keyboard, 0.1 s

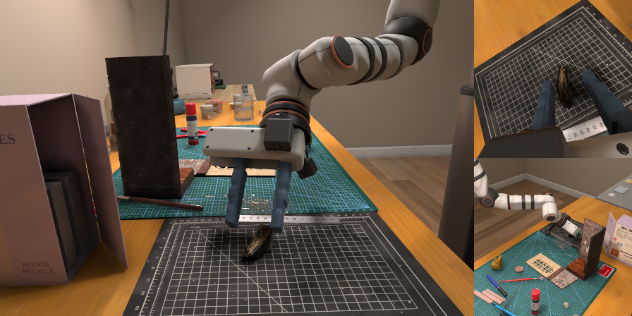R 33 190 347, -21 70 -69, -96 0 29, 42. Camera 228, -1 31 95, 100 4 0

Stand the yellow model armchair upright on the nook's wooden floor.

> d3 r8 w8 i1 e2 l1
